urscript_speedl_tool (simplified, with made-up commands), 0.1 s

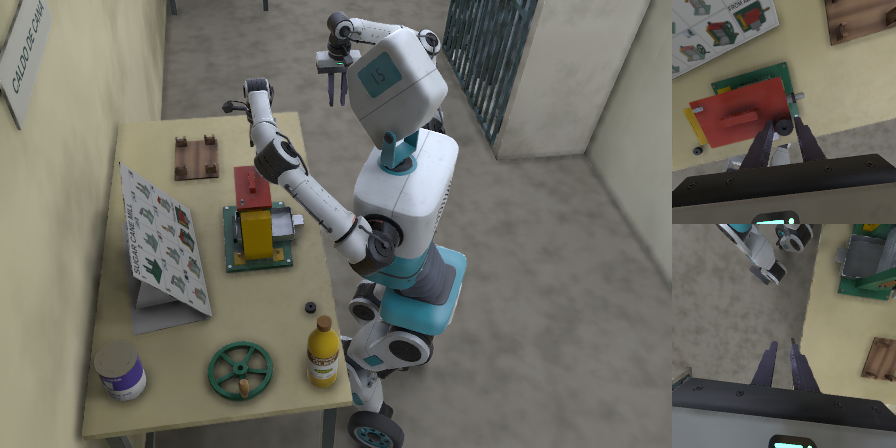R 48 1166 1598, 0 100 0, -99 0 -15, 24. L -170 1230 1368, 0 100 0, -4 0 100, 39. Base. Camera 2251, 3 73 68, 100 -4 0

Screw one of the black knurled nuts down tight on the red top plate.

right: speedl(in_tool([0.000, 0.000, 0.000, 0.00, 0.00, 0.00]), a=5)
right: rq_move(207)
left: speedl(in_tool([0.000, 0.000, 0.000, -0.01, -0.01, -1.98]), a=5)
left: rq_move(178)
set_base([0.000, 0.000, 0.00])
